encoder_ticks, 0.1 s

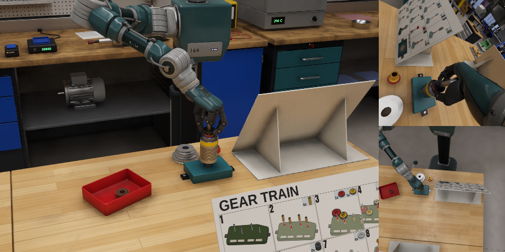R joints 114 45 -126 104 111 -32 -14, 541 -80 1016, 1 -1 -100, 50 86 -1, 29, tips 15 25 124, 24 70 125, 5 68 124, -10 42 56, -22 42 51. Torso joints 736. Base. Camera 1736 -420 1583, -89 21 -41, 22 97 1
3346,2558,609,3234,3307,1685,1888,29,15,25,124,24,70,125,5,68,124,-10,42,56,-22,42,51,736,0,0,2048

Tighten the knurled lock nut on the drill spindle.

3437,2513,492,3290,3138,1774,2215,14,19,41,120,23,61,123,6,63,123,-11,42,56,-21,41,51,736,0,0,2048
